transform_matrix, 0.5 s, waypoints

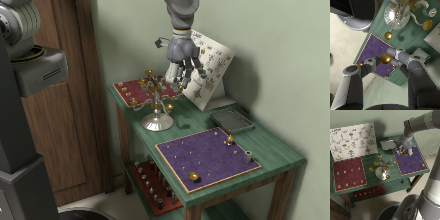R 360 -398 245, 0 0 -100, 99 -15 0, 26, tips 0 -24 176, 30 14 178, 0 25 178, -30 114 166. Base. Camera -516 -772 712, 77 38 -51, 44 -90 -1
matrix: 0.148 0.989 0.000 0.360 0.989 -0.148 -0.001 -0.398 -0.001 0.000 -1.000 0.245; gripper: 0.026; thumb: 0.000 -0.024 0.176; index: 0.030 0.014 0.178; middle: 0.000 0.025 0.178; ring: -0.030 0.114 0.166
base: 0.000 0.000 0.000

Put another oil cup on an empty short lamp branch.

matrix: 0.108 0.994 0.004 0.456 0.994 -0.108 -0.002 -0.338 -0.001 0.005 -1.000 0.272; gripper: 0.011; thumb: 0.000 -0.021 0.175; index: 0.030 0.011 0.178; middle: 0.000 0.023 0.177; ring: -0.030 0.115 0.166
